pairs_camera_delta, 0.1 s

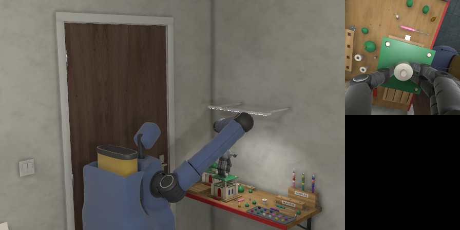R 367 409 3015, -1 99 15, -59 11 -80, 36, tips 0 -30 176, 15 29 178, -15 29 178. Base. Camera 1049, -1 -99 -16

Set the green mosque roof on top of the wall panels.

position x=-1 y=+8 z=+1 grip=-15 thumb thumb_x=+0 thumb_y=+14 thumb_z=-4 index index_x=+0 index_y=-12 index_z=-3 middle middle_x=+0 middle_y=-12 middle_z=-3 | base forward=+0 left=+0 turn_left=+0.0
